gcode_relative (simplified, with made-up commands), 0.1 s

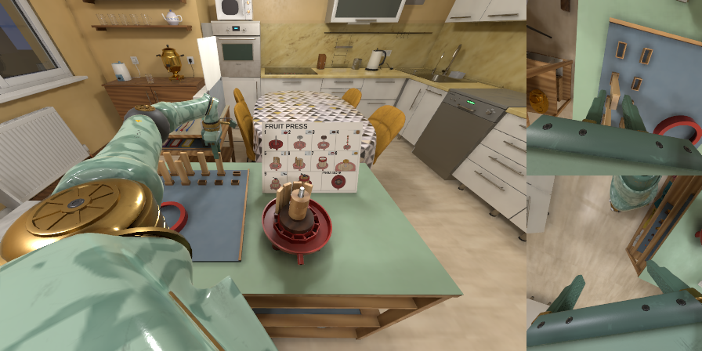R 390 -271 378, 0 0 -100, 0 100 0, 110. L 404 708 132, 0 0 -100, -65 -76 0, 30. Base. Head 50 40. Camera 132 65 564, 49 59 -64, 76 -64 0

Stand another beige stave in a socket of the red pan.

T2 G91 G1 X0.1 Y-0.4 Z-2.5
